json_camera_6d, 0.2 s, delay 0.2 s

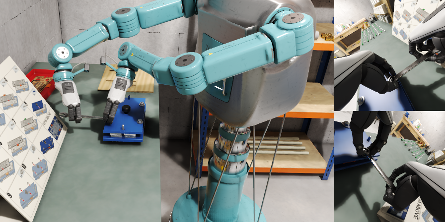R -306 36 1104, -5 87 48, 37 46 -80, 0, tips 17 41 106, 21 50 108, 7 46 62. L -191 20 1102, -31 84 45, -2 -47 88, 16, tips 15 -31 125, 24 -62 125, 7 -62 126. Base. Camera 635, 5 -87 -49
{"right": {"position": [-0.306, 0.036, 1.104], "rotation": [0.926, -0.143, 0.349, 0.374, 0.464, -0.803], "gripper": 0.000, "thumb": [0.017, 0.041, 0.106], "index": [0.021, 0.050, 0.108], "middle": [0.007, 0.046, 0.062]}, "left": {"position": [-0.191, 0.020, 1.102], "rotation": [-0.951, -0.263, -0.162, -0.019, -0.474, 0.880], "gripper": 0.016, "thumb": [0.015, -0.031, 0.125], "index": [0.024, -0.062, 0.125], "middle": [0.007, -0.062, 0.126]}, "base": [0.000, 0.000, 0.000]}

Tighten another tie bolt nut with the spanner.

{"right": {"position": [-0.305, 0.042, 1.110], "rotation": [0.931, -0.137, 0.338, 0.362, 0.466, -0.807], "gripper": 0.000, "thumb": [0.018, 0.046, 0.103], "index": [0.020, 0.045, 0.104], "middle": [0.007, 0.045, 0.064]}, "left": {"position": [-0.192, 0.022, 1.103], "rotation": [-0.968, -0.219, -0.125, -0.007, -0.472, 0.882], "gripper": 0.013, "thumb": [0.015, -0.033, 0.124], "index": [0.024, -0.063, 0.125], "middle": [0.007, -0.060, 0.125]}, "base": [0.000, 0.000, 0.000]}
